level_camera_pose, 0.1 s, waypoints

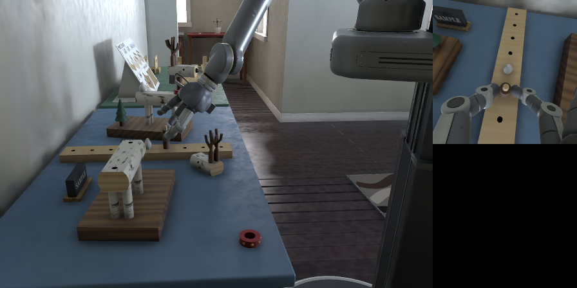R -145 361 1039, -63 77 -11, -19 -1 98, 18, tips 0 -21 176, 30 125 157, 0 20 178, -30 125 157. Camera 438, 0 36 93, 100 0 0
R464590510437577489481499598018t500500500i500500500m500500500r500500500

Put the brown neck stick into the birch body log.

R464591510437577489481499598002t500501500i500499500m500499500r500501499
